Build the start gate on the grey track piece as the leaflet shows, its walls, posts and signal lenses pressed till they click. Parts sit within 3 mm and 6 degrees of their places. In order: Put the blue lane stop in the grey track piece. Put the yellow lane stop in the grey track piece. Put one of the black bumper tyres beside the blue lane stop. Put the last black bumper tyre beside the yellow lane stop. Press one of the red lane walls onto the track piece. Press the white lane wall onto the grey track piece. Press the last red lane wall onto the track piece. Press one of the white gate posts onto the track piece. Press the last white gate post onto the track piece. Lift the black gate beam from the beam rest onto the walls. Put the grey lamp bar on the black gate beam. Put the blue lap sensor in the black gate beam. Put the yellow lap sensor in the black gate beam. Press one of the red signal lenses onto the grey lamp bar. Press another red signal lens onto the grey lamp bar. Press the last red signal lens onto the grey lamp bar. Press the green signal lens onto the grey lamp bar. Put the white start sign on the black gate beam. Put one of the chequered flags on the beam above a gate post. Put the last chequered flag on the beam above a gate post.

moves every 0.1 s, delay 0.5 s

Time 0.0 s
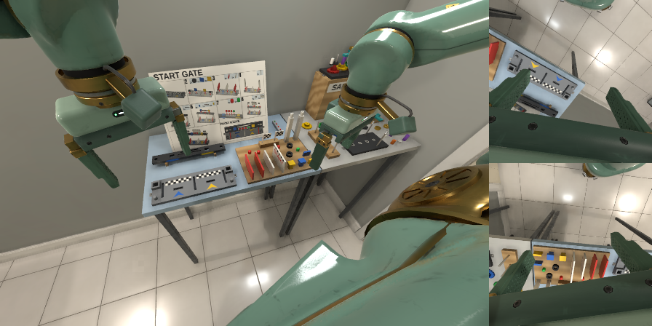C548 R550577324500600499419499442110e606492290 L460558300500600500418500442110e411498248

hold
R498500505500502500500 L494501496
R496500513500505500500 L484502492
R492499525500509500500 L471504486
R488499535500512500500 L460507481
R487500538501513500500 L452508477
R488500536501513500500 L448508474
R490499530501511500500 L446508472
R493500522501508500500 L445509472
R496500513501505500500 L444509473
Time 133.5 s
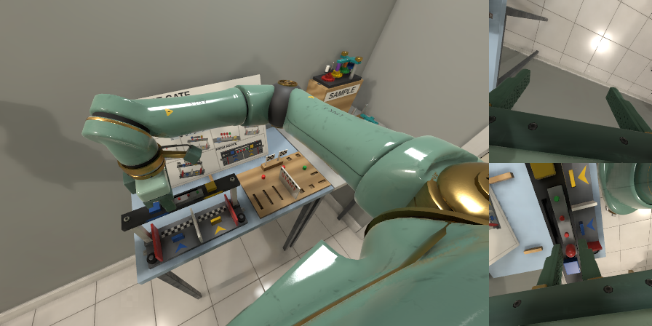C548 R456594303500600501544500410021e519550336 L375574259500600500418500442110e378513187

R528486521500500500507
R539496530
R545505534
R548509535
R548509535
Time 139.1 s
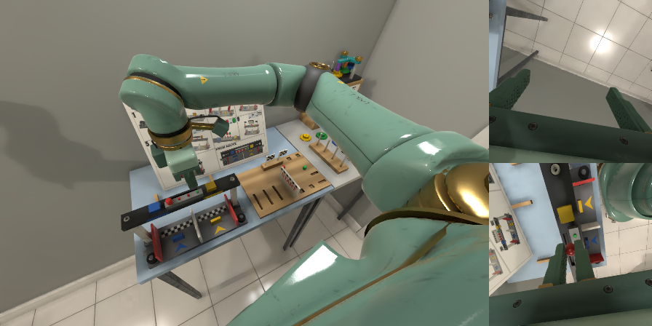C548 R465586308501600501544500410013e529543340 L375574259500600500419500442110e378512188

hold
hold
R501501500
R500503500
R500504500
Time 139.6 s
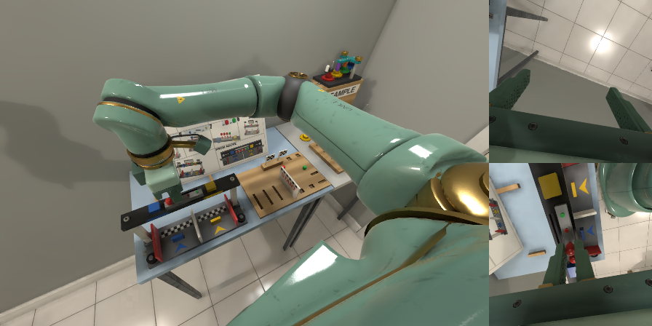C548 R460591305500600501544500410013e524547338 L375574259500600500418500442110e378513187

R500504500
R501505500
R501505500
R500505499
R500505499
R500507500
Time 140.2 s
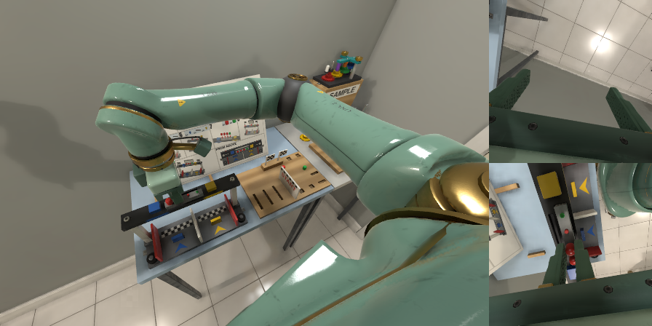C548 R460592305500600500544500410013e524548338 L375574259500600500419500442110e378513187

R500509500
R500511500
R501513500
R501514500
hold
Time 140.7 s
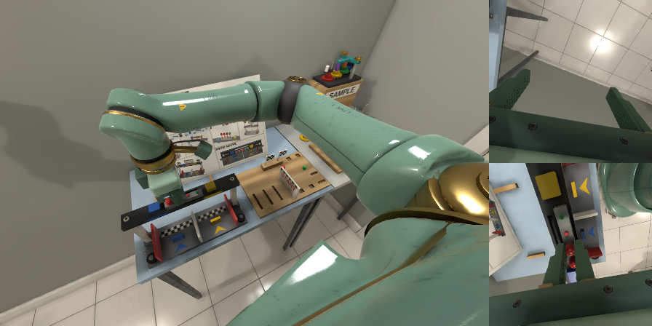C548 R460593305500600501544501410013e524549338 L375574259500600500419500442110e378513188

hold
R501506500
R501501500499500499510
R500500500499500500508
R500500500500500500500
hold
R501497499
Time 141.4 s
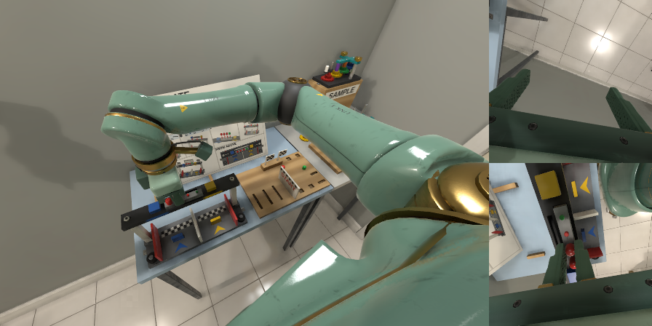C548 R460594305499600501544501410013e524549338 L375574259500600500419500442110e377513188

R501490500
R503481501500499500500
R513478508500495500500
R525480518500489500507
R537492527500483500500
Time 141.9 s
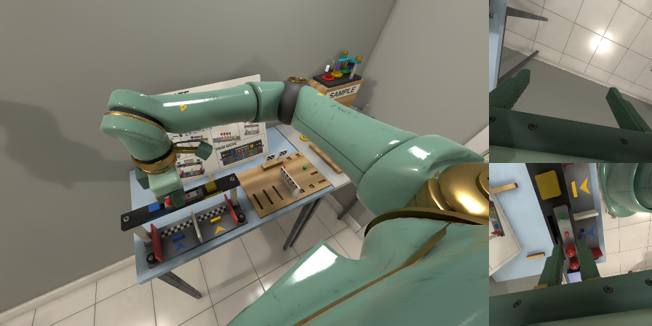C548 R460594305500600500544500410021e524549338 L375573259500600500418500442110e378512187

R544505532500478500500
R547513533500475499500
R547516533500473499500
R546517533500471500500
R547517533500470500500
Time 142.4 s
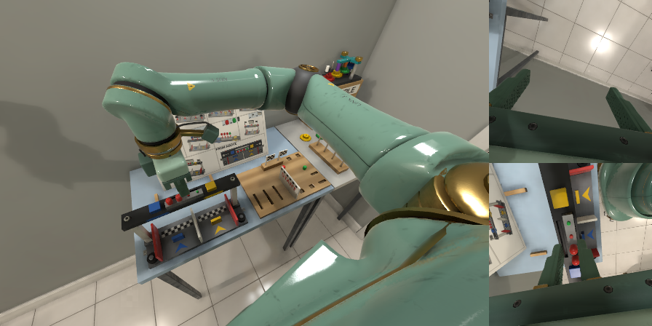C548 R467585310500600501554501416028e535542341 L375574259501600500419500442110e378513188

R547517533500469499500
R547516533500468499500
R546516534501469500500
R546516534501470500500
R547518533500471500500
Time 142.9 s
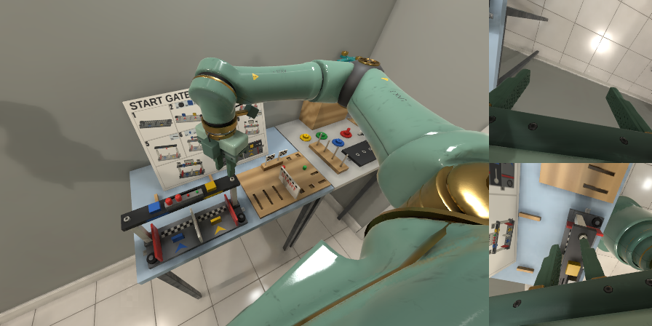C548 R491593327499600500587500451028e566542341 L375574259501600500418500442110e378513187

R545520532500472500500
R542525530501474500500
R537530526501478499500
R527533519501484499500
R516533512501490500500
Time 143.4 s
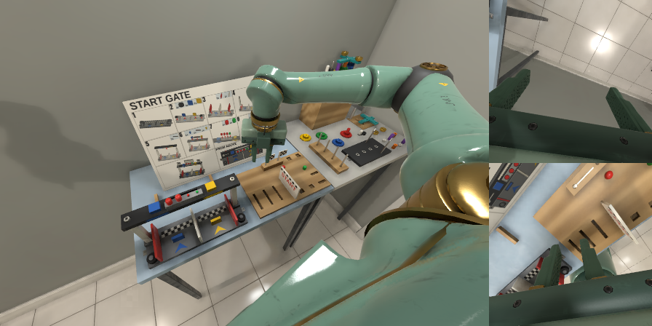C548 R513601344499600500600501500028e585542334 L375574259501600500418500442110e378513187

R507527505501495500500
R502519501
R500510500
hold
hold
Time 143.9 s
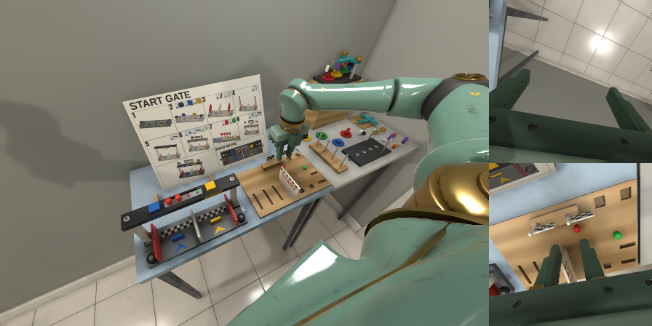C548 R534617359500600499591501542028e596544327 L375574259500600500419500442110e378513187

hold
hold
R500506499
R500513499500500501500
R500515499
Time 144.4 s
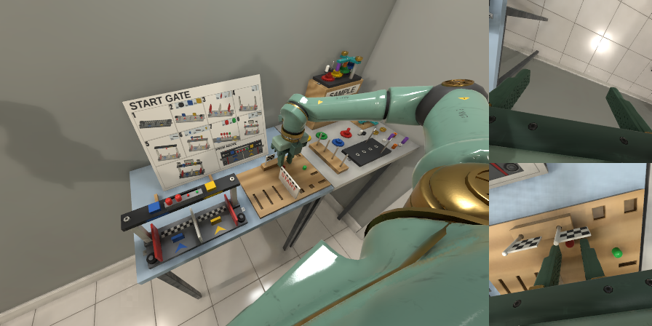C548 R535624360500600500590500545028e596546327 L375574259500600500419500442110e378513187

R500512499
R500506500500500500500
hold
hold
R500500499500500500472
hold
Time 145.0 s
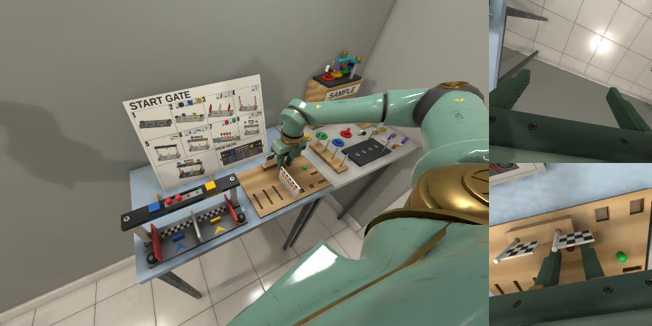C548 R535629359499600500590501544028e595547328 L375574259500600500418500442110e378513187

hold
hold
R500498500
R499489500
R497477498500499500500
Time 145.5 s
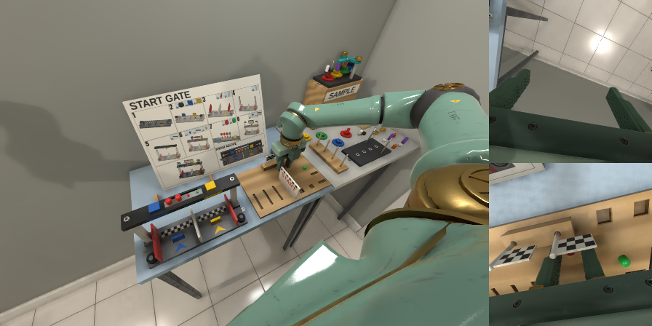C548 R534630359499600499590501544013e594548328 L375574259500600500419500442110e378513187

R491465493500493500500
R484457487500486500500e499485502
R472457479500479500500e491488507
R463461471499474499500e483492512
R457468467499471499500e474492517
R453473465499469500500
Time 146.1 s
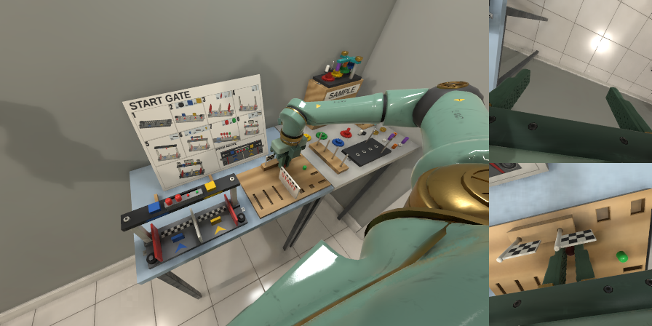C548 R533623359499600500589501546013e596545327 L375574259500600500419500442110e378513187

R451477464500467500500
R452477464500466500500
R452477463499466500500
R452477463499467500500
R452477464500467500500
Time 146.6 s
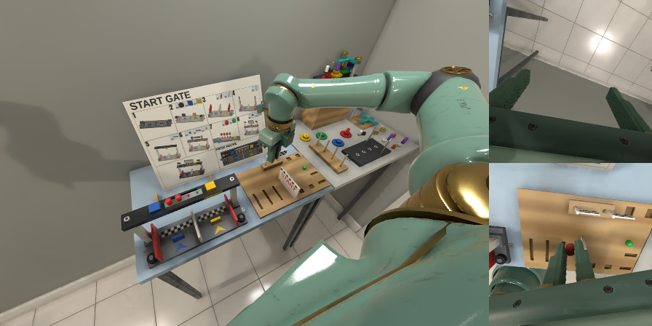C548 R516604346500600500561500579013e586540334 L375574259500600500419500442110e378513188

R452478464500468501500
R452479464499471501500
R453483464499474501500
R459495469500480501500
R468507476500485501500
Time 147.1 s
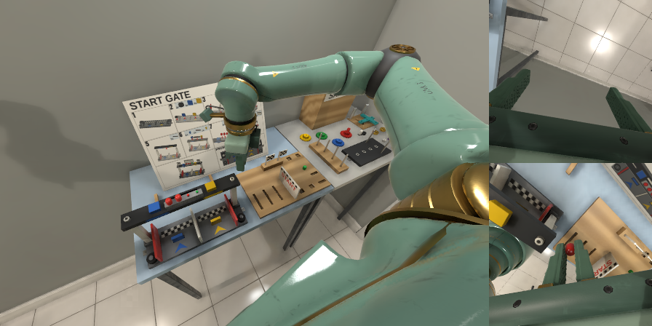C548 R492592327501600500505500600013e559533342 L375574259500600500418500442110e378512187

R482515487
R493517495499498501500
R500512499
R501504500500500500500
hold
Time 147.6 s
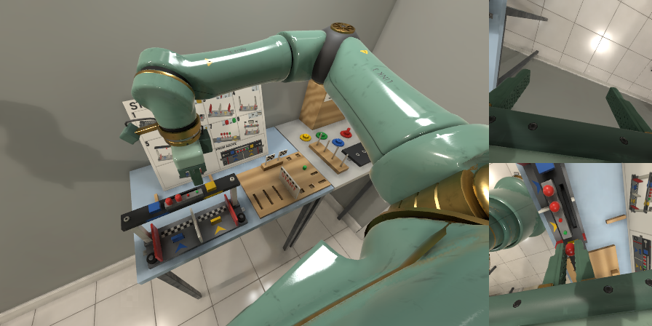C548 R469585309501600501459500591013e533529340 L375574259500600500419500442110e378512188

hold
hold
hold
R500502500
R500504500
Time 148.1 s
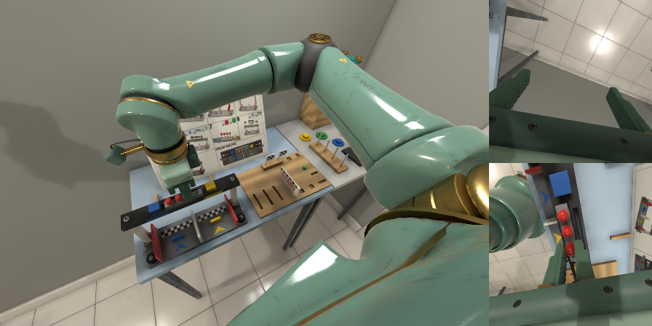C548 R466590307500600500455500589013e530532340 L375574259500600500418500442110e378512187

R501506500
R501505500
R501504500
R500504500
R500506500
R500506500
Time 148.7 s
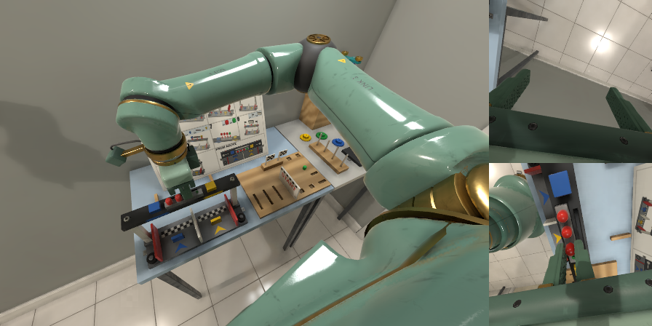C548 R466592307500600500455500590013e530533340 L375574259500600500419500442110e378513187

R500508500
R500510500
R501511500
R501513500
hold
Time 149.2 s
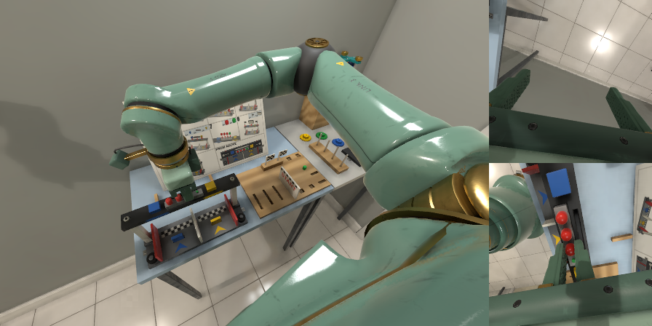C548 R465594307500600500455500590013e530534340 L375574259500600500419500442110e378513188

R501513500
hold
hold
R501506500
R501501500500500499510
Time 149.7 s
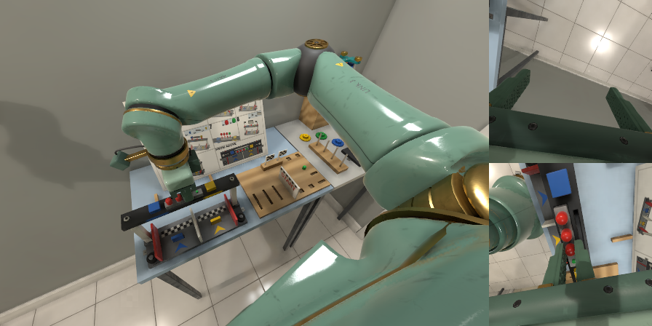C548 R465594308500600500455499590013e530534341 L375574259500600500419500442110e377513188

R501500500500500500508
R500497500
R501488499
R503479501
R516478509
R531483518500500499507
R544496525
R550510528
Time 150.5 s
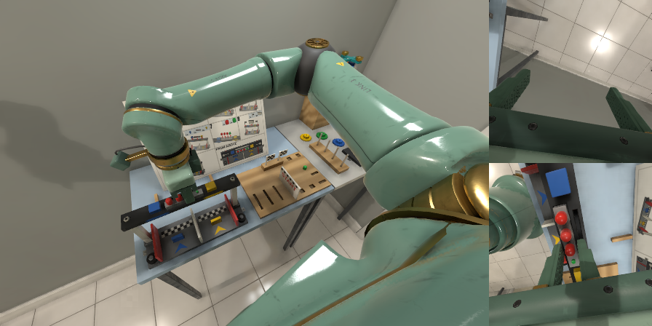C548 R466593307500600500455500590021e530533340 L375573259500600500418500442110e378512187

R552518529
R552520529
R553521529
R553521529
R553521530
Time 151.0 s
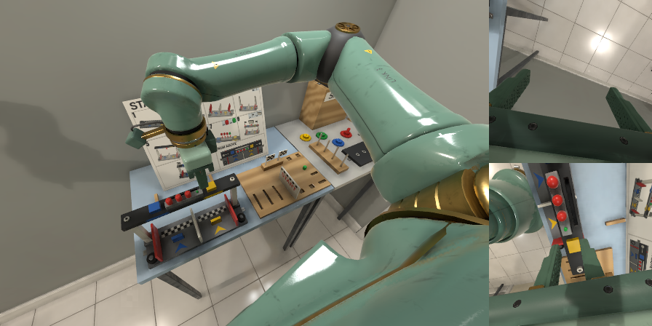C548 R480587315500600500455500590028e550529342 L375574259501600500418500442110e378513187

R552520530500500500500
R552520530
R552520529
R552521529
R552521530
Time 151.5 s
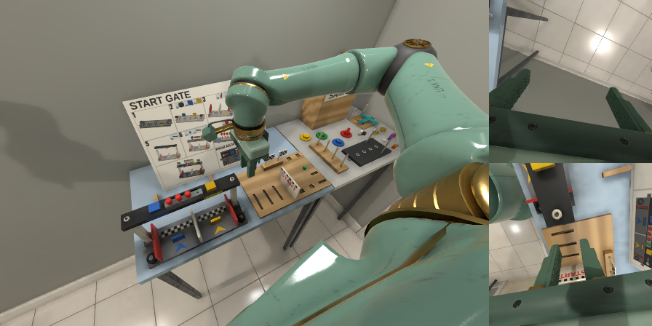C548 R506597331500600500455500589028e581535336 L375573259501600500418500442110e378513187

R551520529
R549520528
R542522523
R532523518
R518522510
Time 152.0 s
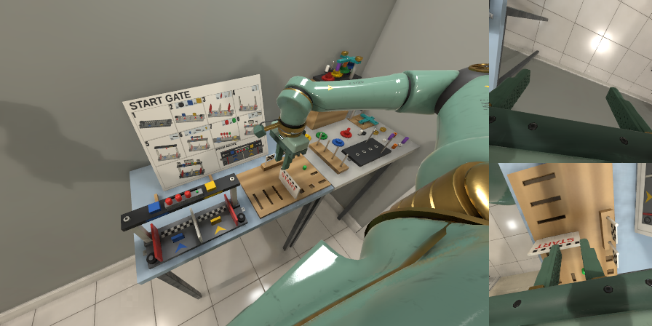C548 R533608346499600499455500589028e602540322 L375574259501600500418500442110e378513187

R507519504
R501511501
hold
hold
hold
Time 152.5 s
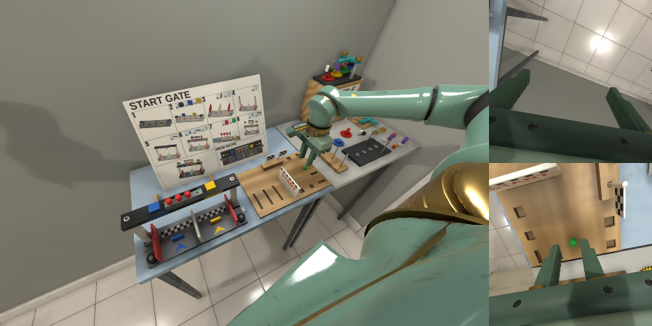C548 R554620359499600499456500590028e608542316 L375574259500600500419500442110e378513187

hold
hold
R499499499
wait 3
R500507500
R500513500
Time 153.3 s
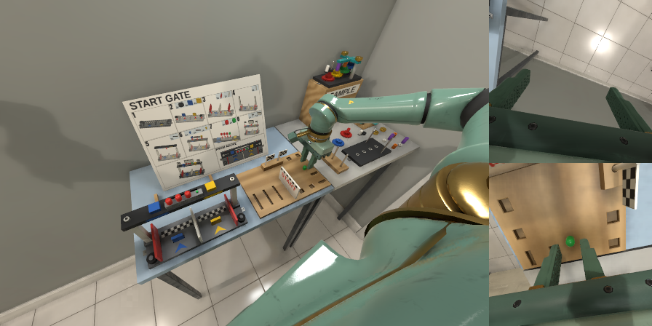C548 R554624359499600500456500590028e607542317 L375574259500600500418500442110e378513187

R500514500
R500512500
R500507499
R501502499
hold
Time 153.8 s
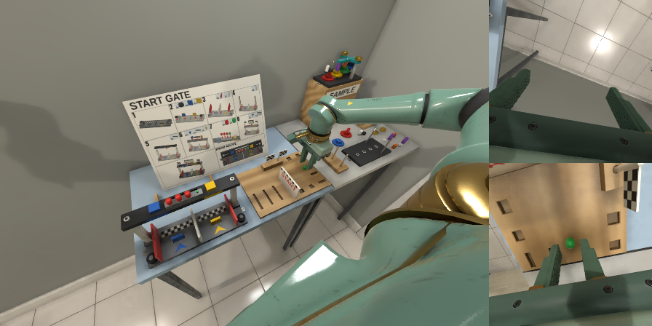C548 R554626359499600500455500590028e607542318 L375574259500600500418500442110e378513187

R500499500500500500472
hold
R500500500
hold
R500498499
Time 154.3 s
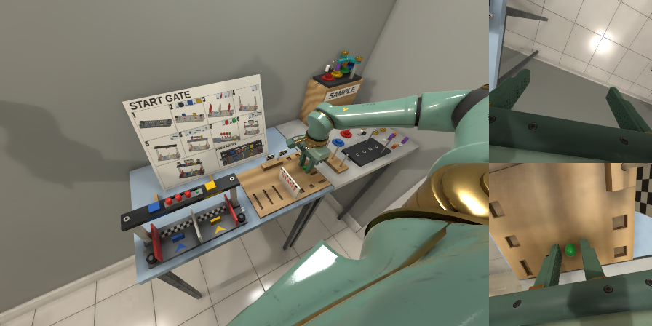C548 R554630359499600500456500590028e606543319 L375574259500600500418500442110e378513187

R499490499
R495480497
R485472490
R474468484
R462469478
R455472474e484494517
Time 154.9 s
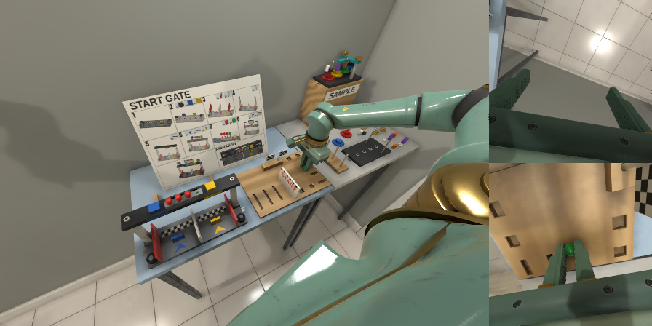C548 R554628359499600500456500590013e606543318 L375574259500600500419500442110e378513187

R452475472e478492521
R452476472
R452477471
R451476471
R451476471
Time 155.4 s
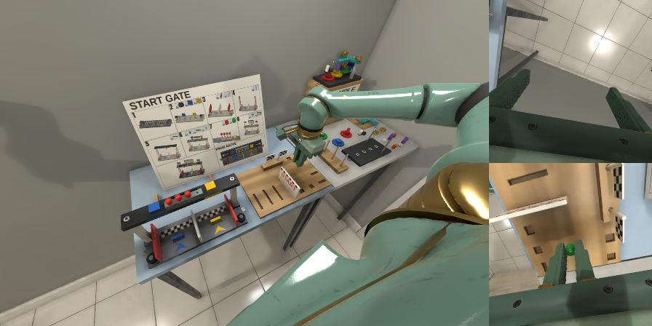C548 R539613350499600500455500590013e603541321 L375574259500600500419500442110e378513187

R451477471
R451477472
R452477472
R452477471
R451477471e443485508
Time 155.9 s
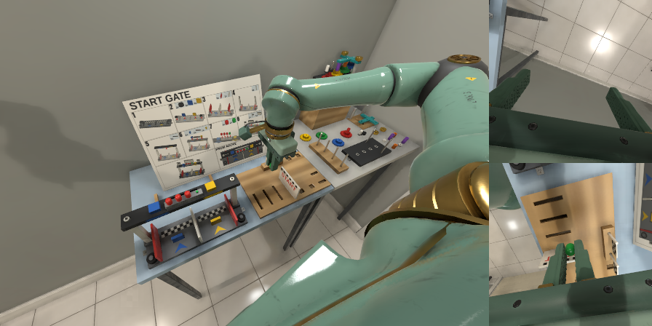C548 R514600335500600500456500590013e586536333 L375573259500600500418500442110e378512187

R451479471
R453483473
R461496477
R469507482
R483515490
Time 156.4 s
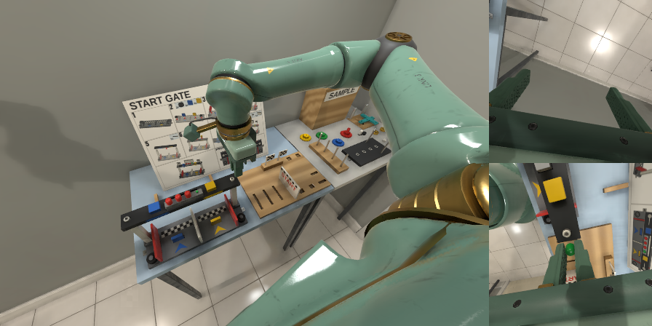C548 R489589320501600500456500590013e558530342 L375574259500600500419500442110e378513187

R494516497
R500511500
hold
hold
hold
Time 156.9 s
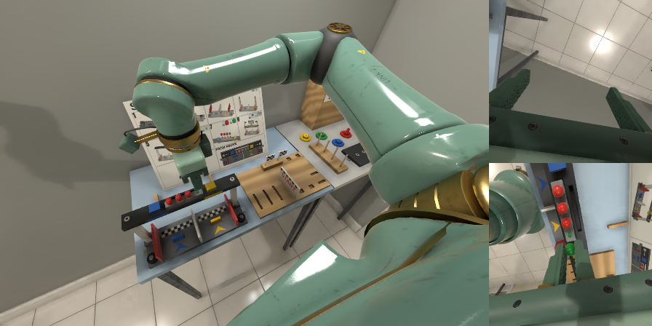C548 R471588310501600500456500590013e536529341 L375574259500600500419500442110e378513188

R500501500
R500503500
R500505500
R501505500
R501505500
R501505500
